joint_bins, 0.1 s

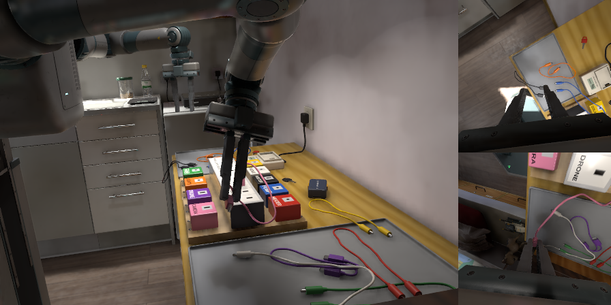R joints 96 31 -116 119 98 -100 -8, 430 -259 153, -26 -52 -81, 95 -2 -30, 11. L joints 97 89 -96 127 -89 91 -73, 398 491 213, 0 0 -100, 94 -35 -1, 46. Torso joints 712. Base. Camera 334 -862 400, 16 95 -26, 98 -18 -6

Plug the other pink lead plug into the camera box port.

126 126 134 124 136 128 110 1 128 128 128 128 128 128 128 91 128 128 128 128
